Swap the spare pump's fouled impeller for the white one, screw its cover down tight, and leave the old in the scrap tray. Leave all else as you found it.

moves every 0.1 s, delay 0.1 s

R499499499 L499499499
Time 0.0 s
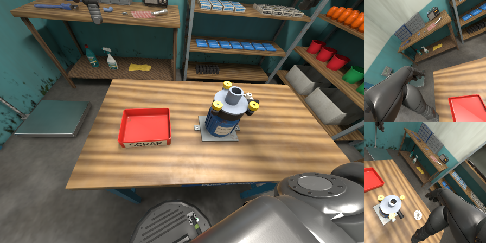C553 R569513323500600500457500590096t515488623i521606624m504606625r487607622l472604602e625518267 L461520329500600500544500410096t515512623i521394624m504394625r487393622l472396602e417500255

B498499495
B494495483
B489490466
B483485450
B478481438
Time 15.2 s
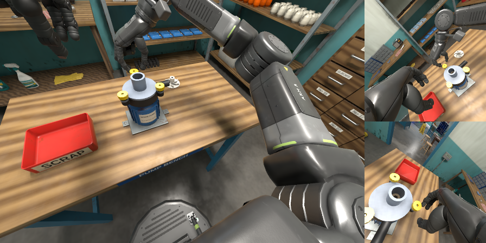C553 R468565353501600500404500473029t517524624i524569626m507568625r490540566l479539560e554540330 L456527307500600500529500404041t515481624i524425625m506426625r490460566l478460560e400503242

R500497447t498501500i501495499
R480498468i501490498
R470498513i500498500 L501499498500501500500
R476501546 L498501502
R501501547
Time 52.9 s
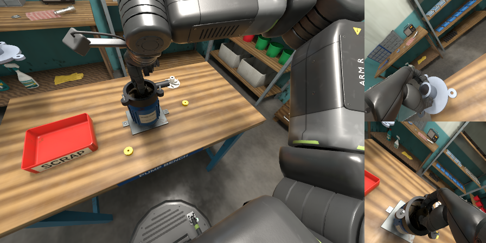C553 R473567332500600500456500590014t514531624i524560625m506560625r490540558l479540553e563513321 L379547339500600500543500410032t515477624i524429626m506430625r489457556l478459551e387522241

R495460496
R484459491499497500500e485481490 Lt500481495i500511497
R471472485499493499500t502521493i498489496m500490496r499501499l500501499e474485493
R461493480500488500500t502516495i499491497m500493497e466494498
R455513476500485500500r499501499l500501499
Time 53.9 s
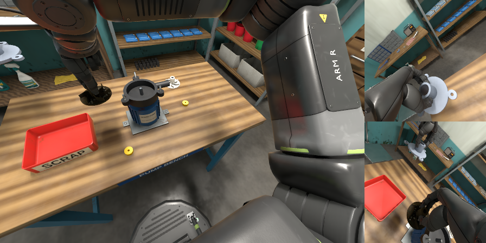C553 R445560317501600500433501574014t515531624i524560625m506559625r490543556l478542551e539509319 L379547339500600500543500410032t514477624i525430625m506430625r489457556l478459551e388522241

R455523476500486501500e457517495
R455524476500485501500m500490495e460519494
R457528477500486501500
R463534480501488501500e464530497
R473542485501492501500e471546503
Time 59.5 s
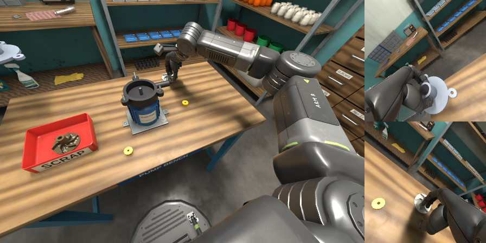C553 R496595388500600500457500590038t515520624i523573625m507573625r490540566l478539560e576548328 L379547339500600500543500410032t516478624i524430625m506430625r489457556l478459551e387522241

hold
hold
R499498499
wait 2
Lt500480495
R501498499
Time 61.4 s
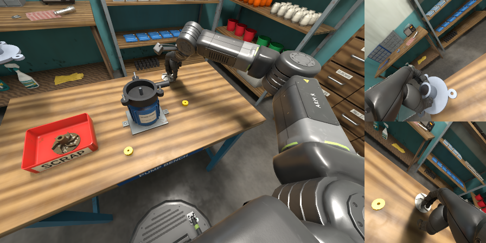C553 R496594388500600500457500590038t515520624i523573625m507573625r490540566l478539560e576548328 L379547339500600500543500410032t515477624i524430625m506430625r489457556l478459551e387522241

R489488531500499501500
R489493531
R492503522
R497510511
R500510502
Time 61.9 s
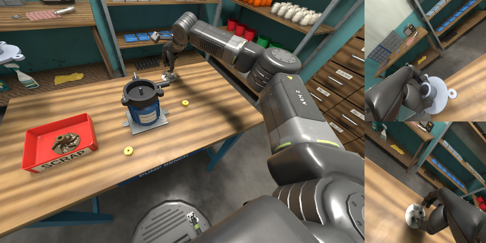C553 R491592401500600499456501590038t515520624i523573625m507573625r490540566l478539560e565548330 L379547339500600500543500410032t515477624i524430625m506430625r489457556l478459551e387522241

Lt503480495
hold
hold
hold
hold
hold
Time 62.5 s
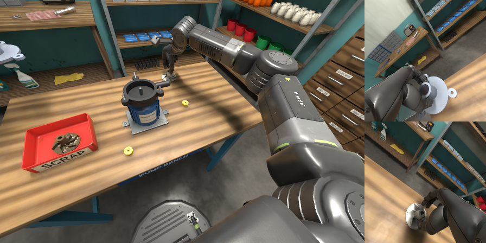C553 R491595401500600500456500590038t515520624i523573625m507573625r490540566l478539560e565549331 L379547339500600500543500410032t516478624i524430625m506430625r489457556l478459551e387522241

hold
R501503500t500505500i500495500m500495500
R501508500501501500500
R501511500t500505500i500495500m500495500
R500509499t500504500i500495500m500495500
R500506499t500504500i500495500m500495500
Rt500504500i500495500m500495500
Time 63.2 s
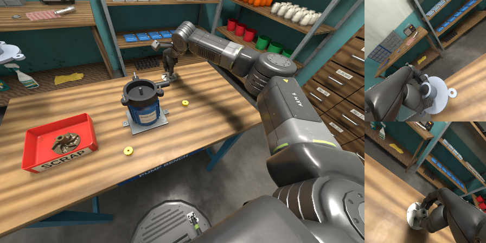C553 R491598402500600501457499590026t515526624i523567625m507567625r490540566l478539560e565551331 L379547339500600500543500410032t516478624i524430625m506430625r489457556l478459551e387522241

Rt500504500i500495500m500495500
R501498499t500504500i500495500m500495500 Lt501480495i499510497
Rt500499500i500494500m500499500
Rt500505499i500498499m500498499
Rt500511497i499497498m499496498r500501498l501501498
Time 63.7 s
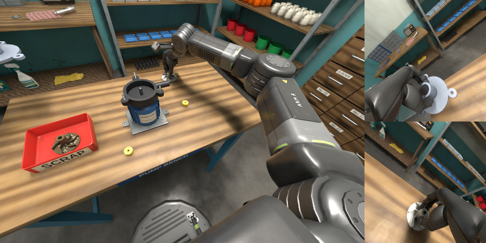C553 R491599402500600501457499590018t515528625i524560626m507562626r490540566l478539560e565551331 L379547339500600500543500410032t516477624i524430625m506430625r489457556l478459551e387522241

Rt501512497r500500497
R500495498t501510497r500500497l501500497
R499480496t500510498i500495499m500494498r500500497l500500498e498488500
R498463491500499500500t500509498r500500497l500500498
R495453479500496500500r500500497l500500498
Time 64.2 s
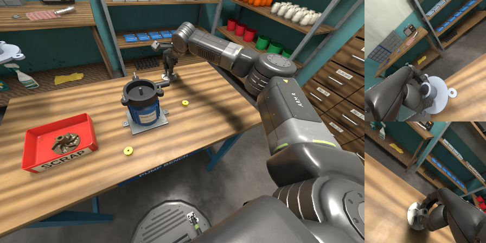C553 R491597401500600500457500590015t516531624i524560625m506562626r490540562l479540556e565550331 L379547339500600500543500410032t516477624i524430625m506430625r489457556l478459551e387522241

R492454466500493500500
R489459456500491500500i499497499r500501497l501501498
R488465451500491499500t500510497i499496499l501501498
R487468447499491499500t500512497m500493497r500501498l500501498e508484496
R487469447499490500500t500513496i499495498r500501498l500500498e506483496
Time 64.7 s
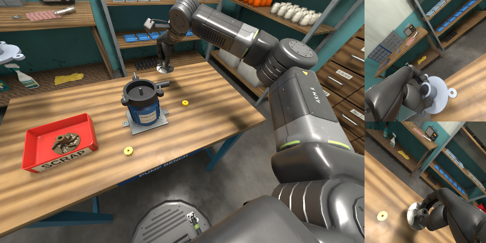C553 R487577386500600501447499585015t516531624i524559625m506561626r490541558l479541553e570541329 L379547339500600500543500410032t516477624i524430625m506430625r489457556l478459551e387522241

R486469446499490500500m500492496l500501498
R487469447499490500500r499501499l500501499
R487469447499490500500r499501499
R486468447500490500500
R486468447500490500500
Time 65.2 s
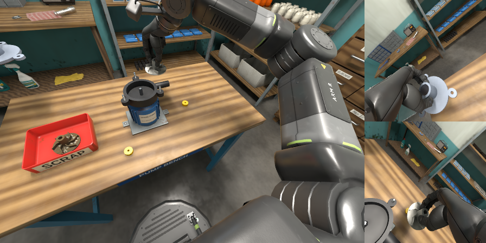C553 R481562360500600501434500575014t516531624i524559625m506561625r490542556l478542551e572534327 L379547339500600500543500410032t516477624i524430625m506430625r489457556l478459551e387522241

R487470448500491500500t499511497i499496499m500493498r500501500e491481497
R489478454499491500500t499513496i499495499m500493497e492484497 Le502498501
R491489460499491500500t499511497i499496499
R494507472t499509497i499496499m499494497
R495516482t499509498i499497499
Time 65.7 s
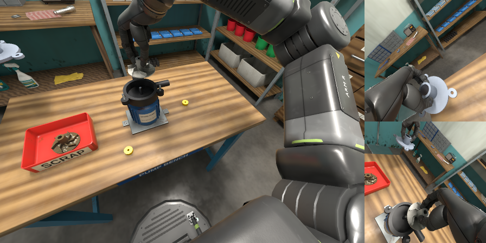C553 R474550335500600500422500563014t516531624i524559625m507561626r490543556l478542551e569525326 L379546338500600500543500410032t516477624i524430625m506430625r489457556l478459551e388520241

R498525490m500494498
R500525495
R501515499
R501506500500499500500
hold
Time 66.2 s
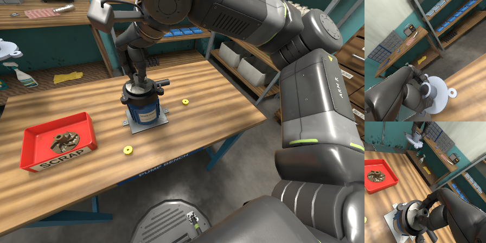C553 R473560331500600500422500562015t515531625i524559625m507562626r490543556l478542551e569529327 L379546338500600500543500410032t516477624i524430625m506430625r489457556l478459551e388520240

R501499499
hold
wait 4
R501498499500497500500
R500498499501492501500
R500500500501490502500
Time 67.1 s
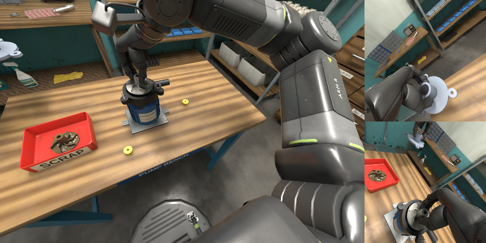C553 R473560331500600500420500560015t515531625i524559625m507562626r490543556l478542551e570530327 L379546338500600500543500410032t516477624i524430625m506430625r489457556l478459551e388520240

R501503500
R501505500
R501505499
R500505498
R501505499
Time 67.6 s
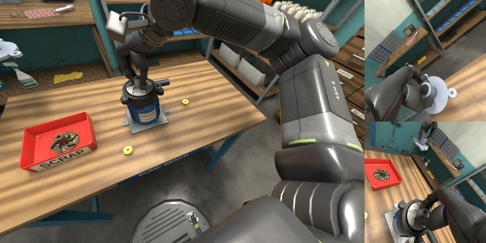C553 R473562331498600501416498554015t515531625i524559625m507562626r490543556l478542551e571532327 L379546338500600500543500410032t516477624i524430625m506430625r489457556l478459551e388520240

R501505499
R501506499e501499499
R500505499e500500500 Le500501503
R500505499e500501500
R501506499
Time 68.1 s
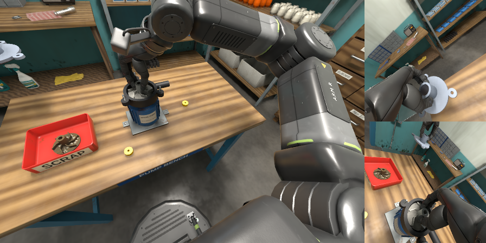C553 R473566332498600501416498554015t515531625i524559625m507562626r490543556l478542551e571534328 L379547339500600501543501410032t516477624i524430625m506430625r489457556l478459551e388521241

R500505500
R501505499
R501503499
Rt501511496
Rt501512496i499496499m499493497
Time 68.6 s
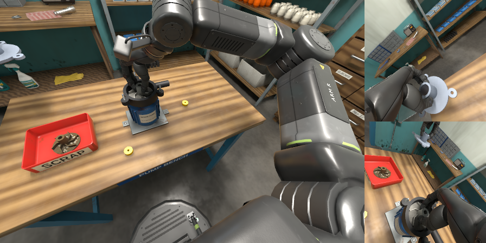C553 R473568332498600501416498554015t515531624i524559625m507561626r490543556l478542551e572535328 L379547339500600500543500410032t516477624i524430625m506430625r489457556l478459551e387522241

Rt501514496m499492497
hold
R501499499
Rt501513496
hold
hold
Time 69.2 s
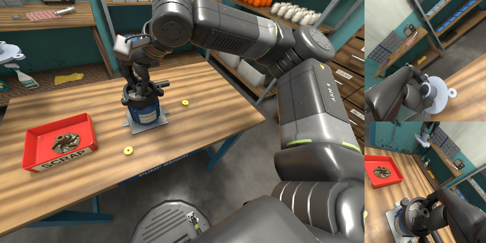C553 R473568332498600501416498554014t516531624i523559625m506561626r490543556l478542551e572535328 L379547339500600500543500410032t516477624i524430625m506430625r489457556l478459551e387522241

R501499499
hold
hold
hold
R500500499t500510497m500494497 L518498498
R500502499500499500500t500504499i500499499m500498499 L537499496
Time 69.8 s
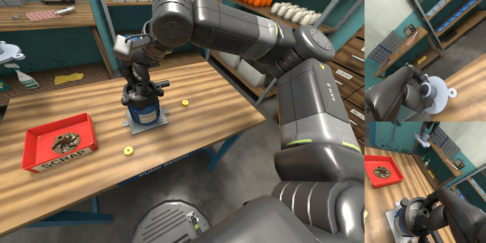C553 R473568332498600501416498554014t516531624i523559625m506561626r490543556l478542551e572535328 L379547339500600500543500410032t516477624i524430625m506430625r489457556l478459551e387522241

Rt500499500i500501500m500501500 L553499495500500500500
R501501499500500500500i500502500m500502500 L558499495e507490503
Rt500498500i500502500m500502500 L559499496
R501497500t500498500i500503500m500502500 L560499495
R501482500t500495500i500506500m500506500r500500501l500500501 L560499495
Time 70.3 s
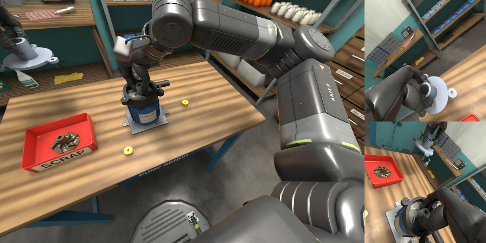C553 R473569332499600501415498553019t516529624i524561625m506563625r490543556l478542551e572535328 L404547337500600500544501410032t515477624i524430625m506430625r489457556l478459551e389518241

R504467501500501500500t500490500i500512500m500510500r500498503l501498503 L560498494e517487514
R515464506500506500500i500512500m500510500r500497504l501497503 L560499494e519487515
R528474513500511500500r500497504l501497504 L559499494e522487517
R539496520500516499500t499498500r500499505l500499505 L560500495e524489518
R544513523500518499500r500500505l500501504 L560499496e527489519
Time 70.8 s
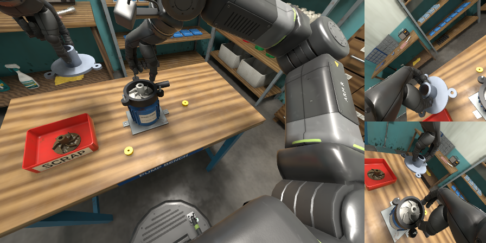C553 R480557336499600501421498561041t516519624i524575625m506575625r490540561l479538555e575531326 L433548335500600501543501410032t515477624i524430625m506430625r489457556l478459551e397512248

R545524523499519499500l500501503 L559500495e529490520
R545526523499520500500 L559499495e532490520
R543528521500521500500r500500501 L557498494e534490519
R541533520500521499500 L553500494e534492518
R533539516500516499500 L541504495e526496514
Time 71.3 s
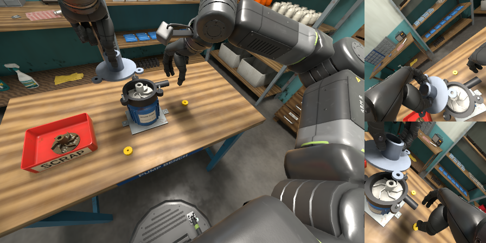C553 R501569347499600500446499584042t515518624i524575625m506575625r490540565l479539559e591537321 L462547333500600500543500410032t515477624i524430625m506430625r489457556l478459551e411507256

R526546513500510499500 L530511496e520500512
R516551508 L516517498500500499500
R509551504 L508519498
R503543500 L501512498
R501531499 L500504498
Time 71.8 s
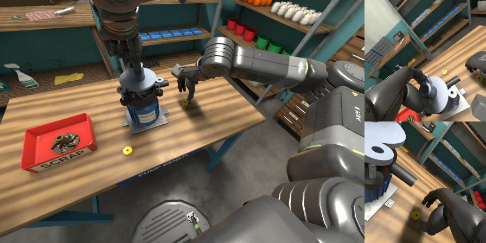C553 R511593352500600500457500590042t515518624i524575625m506575625r490540566l479539559e600547316 L473554332500600500544500410032t515477624i524430625m506430625r489457556l478459551e419507261

R500515499
R500505498
hold
R499499499
hold
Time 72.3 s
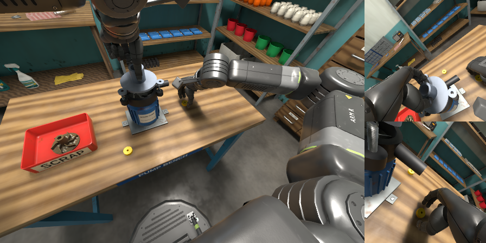C553 R512599352500600500456500590042t515518624i524575625m506575625r490540566l479539559e601550316 L473555332500600500543500410032t515477624i524430625m506430625r489457556l478459551e419507262

hold
hold
R499498499 L498499498
hold
hold
hold
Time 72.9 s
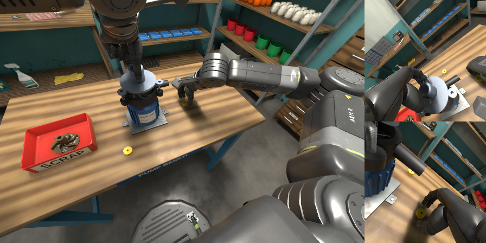C553 R511599353500600500456500590042t515518624i524575625m506575625r490540566l479539559e600550316 L473555332500600500543500410032t515477624i524430625m506430625r489457556l478459551e419507262

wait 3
R499499498 L499499498500501500500
L498500498500502501500
R499501498 L498501499500502501500
R499502498 L498503499
R499503498 L499504499
R499504498 L499505498
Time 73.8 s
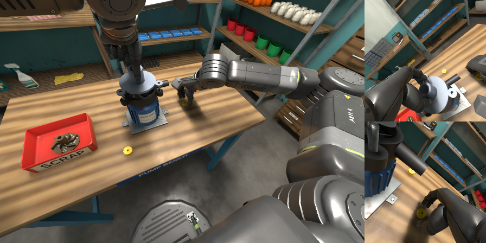C553 R511600352500600500456500590042t515518624i524575625m506575625r490540566l479539559e600550316 L472556332499600500541500409032t515477624i524430625m506430625r489457556l478459551e418508262

R500504499e499498500 L500505498
R500504499 L500506498
R499502499 L500505498
R500504498 L499505499
L499505499
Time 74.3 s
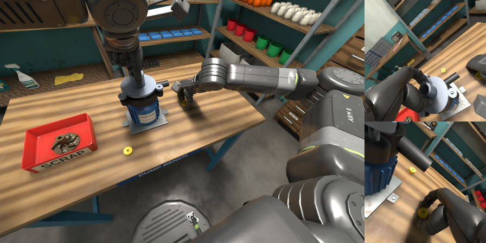C553 R511603352500600500456500590042t515518624i524575625m506575625r490540566l479539559e600550317 L472560332499600500541500409032t515477624i524430625m506430625r489457556l478459551e418510263

R500500499 L499505499
L499505498
hold
hold
R499499499m500499500 Lt500481495i499509498m499508497
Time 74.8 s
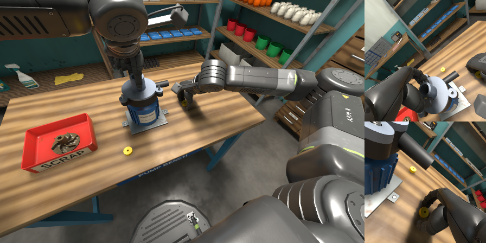C553 R511603352500600500456500590042t515518624i524575625m506575625r490540566l479539559e600551317 L472562332500600500541500409032t515477624i524430625m506430625r489457556l478459551e417511263

Rt500505500i500496500m500495500 Lt500491498i500504499m500504499
R499499499500499500500 Lt500501500i499500500m501500500
Rt500505500i500496500m500495500 Li500499500m500499500
R500498499500500500500t500504500i500496500m500495500 L500500499t500501500i500498500m500498500
Rt500504500i500496500m500495500 Lt500501500i500498500m500498500
Rt500504500i500496500m500495500 L500496499t500503500i500497500m500497500
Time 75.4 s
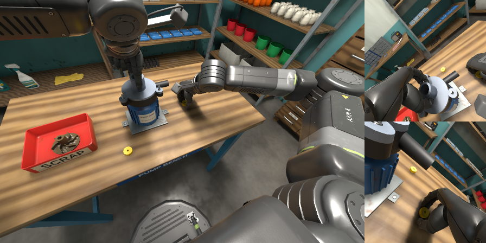C553 R511603352500600500456500590031t515524624i524571625m506569626r490540566l479539559e600551317 L472562332500600500542500409036t516480624i525428625m506429625r489457556l478459551e417511263

Rt500504500i500496500m500495500 L499481498i500498500
Rt500504500i500496500m500494500 L499467494i500499500m500498500r500500501l500500501e503485491
Rt500499500i500496500m500500499 L496466480500496500500r500500503l501501504
R500497498i500495500 L494477464500493500500t500499500i499500500m500499500r500501503l500501503
R500483498i500495500 L491498453500490500500r500502507l501502505
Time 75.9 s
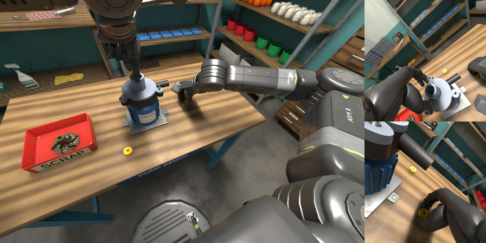C553 R511603352500600500456500590023t515526625i524564625m506564626r490540566l479539559e600550316 L472553330500600500543500410042t515482624i525426625m506425625r490458557l478459552e418506260

R499467499i500495500 L489515450500489500500i499499500l500500503
R499453499500501500500t500503499i500499500 L489527449500488500500r500500504l500499503e487496487
R499448499t501509498i500499499m500498499r500500499l500500499 L490532451500488500500r500500502l501500502e489497489
R496444496t501510498i499498499m500497499r500500497l501500497 L492538456499489500500r500500502l501500501e493501496
R493446492500501500500i499496499 L493543464499491500500e496508504
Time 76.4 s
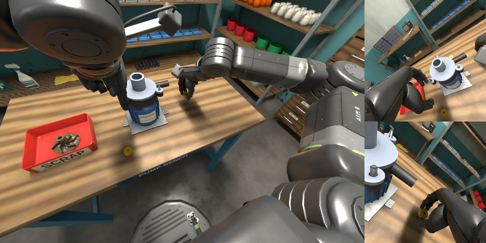C553 R511587352500600500457500590022t515526624i524561626m506564625r490540565l479539559e600546317 L467560307500600501559501419042t516481624i523425625m506425625r490459564l478460558e411502252

R485449486500508500500t501508498i499495498m500496499r500500497 L495550474499494500500l500501501e498513511
R479455480500517500500t501509498i499494498r500500497l500500498 L496555483
R471461474500524500500t501511498i499493498m500495499l500500498e452466517 L498556491
R467467469500528500500t501513497i499493498m500495498r500500497l500501498e445460514 L498555496
R465473466500529499500t501514496i499492497m500494497r500501497l501501498e439451506 L499545498
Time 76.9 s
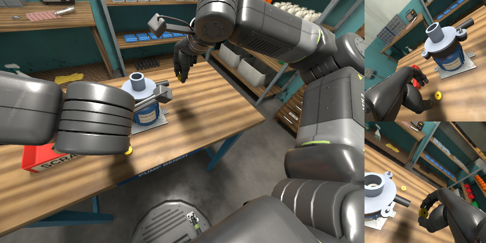C553 R503564345499600500475500597020t515528624i524561625m506564625r490540561l479539555e587533322 L465585295500600500566500425042t516481624i523425625m506425625r490460566l478461559e410510258

R466478467500529499500t501515496l500501498e440446496 L500533499
R473487474500523500500m500494498r500501498l500501498e454454490 L500517498
R482498482500516500500l500501498e469469490
R491509490500508500500e484481492
R495515495t502512497i498494498m500495498r499501499l500501499e492490495
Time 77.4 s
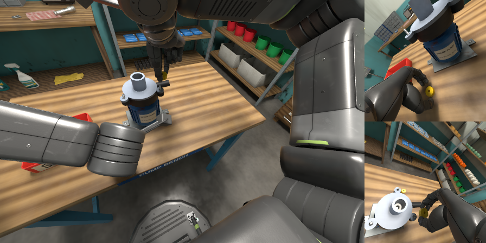C553 R489557332500600500518500598019t514528624i524561625m506564625r490541557l479541552e562510320 L465599295500600500566500425042t516481624i523425625m506425625r490460566l478461559e412517264

R498512498t502510498i498495499m500496499e498495497
Rr500501499
Rr500502499
hold
hold
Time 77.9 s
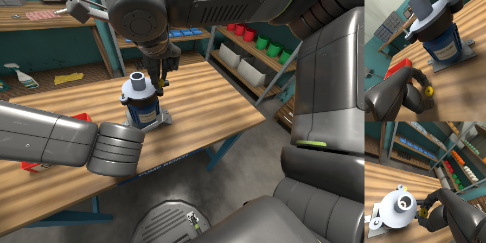C553 R488561331500600500518500598020t515528624i523561626m506564625r490543556l478542551e561508319 L465599295500600500566500425042t516481624i523425625m506425625r490460566l478461559e412517264

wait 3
R500499499
R500499500
R500501501
R500503500
R500504499
R500505499
